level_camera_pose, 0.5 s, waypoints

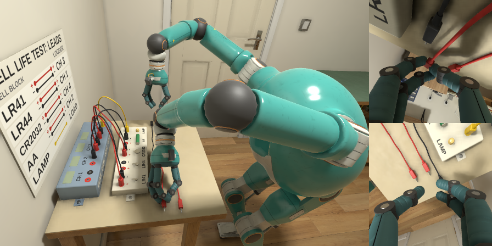R -81 408 744, 2 99 -11, -96 5 27, 18, tips 0 -18 145, 12 17 146, -12 16 147. L -11 496 364, 9 67 -73, 86 32 40, 0, tips 0 6 143, 12 -13 147, -12 2 142. Base. Camera 526, 5 55 83, 100 -8 0
R480602436502599489404505527018t500500500i500500500m500500500 L497624341509567427586532540000t500500500i500500500m500500500 B500500500

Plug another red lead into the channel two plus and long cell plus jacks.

R482608430494595530404486524018 L497619343503590457578524557000t500492497i500517493m500501500
